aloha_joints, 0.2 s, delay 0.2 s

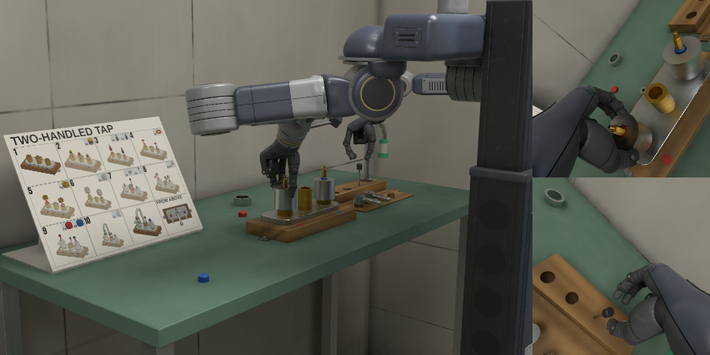R joints 83 84 -93 102 77 -52 11, 483 -357 122, 0 0 -100, 98 19 0, 28, tips 15 25 125, 24 68 126, 6 68 125, -10 40 66, -21 39 59. L joints 47 84 -101 126 46 -66 64, 399 81 108, 0 0 -100, -91 42 0, 48, tips 16 -14 124, 24 -77 125, 7 -77 125, -11 -43 56, -22 -42 51. Torso joints 566. Base. Camera -678 1372 487, 65 -74 -20, -75 -66 0
[0.818, 1.457, -1.756, 2.203, 0.796, -1.158, 1.123, 0.50, 0.016, -0.014, 0.124, 0.024, -0.077, 0.125, 0.007, -0.077, 0.125, -0.011, -0.043, 0.056, -0.022, -0.042, 0.051, 1.451, 1.471, -1.628, 1.782, 1.345, -0.899, 0.189, 0.29, 0.015, 0.025, 0.125, 0.024, 0.068, 0.126, 0.006, 0.068, 0.125, -0.010, 0.040, 0.066, -0.021, 0.039, 0.059, 0.566, 0.000, 0.000, 0.000]

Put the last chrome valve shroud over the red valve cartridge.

[0.820, 1.446, -1.771, 2.199, 0.777, -1.151, 1.124, 0.56, 0.017, -0.010, 0.124, 0.024, -0.080, 0.125, 0.007, -0.080, 0.125, -0.010, -0.042, 0.056, -0.022, -0.042, 0.051, 1.451, 1.471, -1.628, 1.782, 1.345, -0.899, 0.189, 0.30, 0.015, 0.025, 0.124, 0.024, 0.068, 0.125, 0.006, 0.068, 0.125, -0.010, 0.040, 0.066, -0.021, 0.039, 0.059, 0.567, 0.000, 0.000, 0.000]
